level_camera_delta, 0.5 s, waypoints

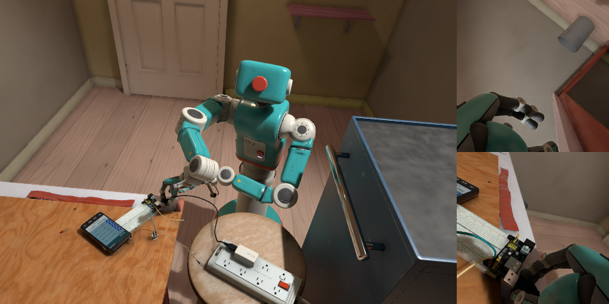R -133 655 565, -27 89 -36, -73 5 68, 11, tips 10 20 82, 14 40 83, 4 43 82, -6 28 37, -14 27 34. L -120 745 697, -73 15 -67, 68 0 -73, 20, tips 10 -16 82, 15 -46 83, 4 -46 83, -7 -26 44, -14 -26 40. Camera 1426, 4 64 77, 100 -6 0

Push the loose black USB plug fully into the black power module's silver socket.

R492500506503503495489t503516494i499486494m500496499r500500500l500499500 L500501500500500500501t500500500i500500500m500500500r500500499l500500500
